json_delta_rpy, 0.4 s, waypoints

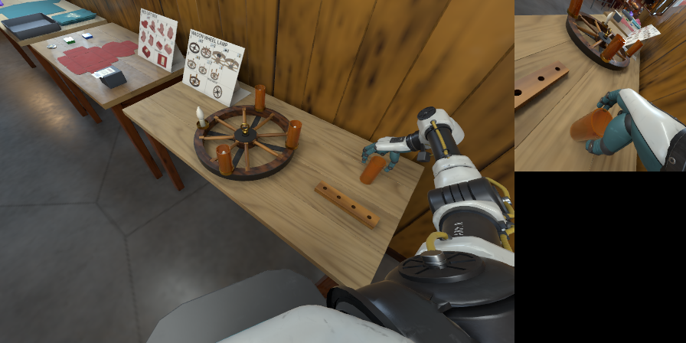R 401 -629 898, 0 0 -100, 84 55 0, 66, tips 15 6 125, 24 87 126, 6 87 125, -10 40 66, -21 39 60. Base. Camera 67 -33 1503, 58 -21 -78, -34 -94 0

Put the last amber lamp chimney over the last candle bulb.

{"arm": {"position": {"x": -0.8, "y": -0.3, "z": 0.5}, "rotation": {"roll": -0.1, "pitch": 0.0, "yaw": 0.0}, "grip": 0.61, "thumb": {"thumb_x": 0.0, "thumb_y": 4.0, "thumb_z": 0.0}, "index": {"index_x": 0.0, "index_y": -4.0, "index_z": 0.0}, "middle": {"middle_x": 0.0, "middle_y": -5.0, "middle_z": 0.0}, "ring": {"ring_x": 0.0, "ring_y": 0.0, "ring_z": 0.1}, "little": {"little_x": 0.3, "little_y": 0.1, "little_z": -0.5}}}
